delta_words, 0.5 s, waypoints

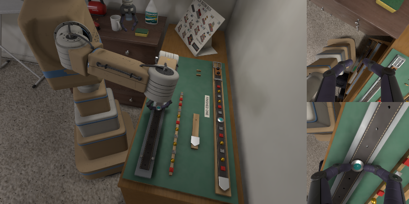R 61 725 574, 0 100 0, 98 0 21, 26, tips 0 -23 129, 0 20 130. L -127 545 1061, 0 100 0, 95 0 31, 25, tips 0 21 146, 0 -20 147. Base. Camera 757, 3 76 65, 100 -4 0

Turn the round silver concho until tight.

R down 3 tipaway 0 open 16t500493501i500509500 L right 0 tipaway 0 close 1t500500500i500500500 B500500500
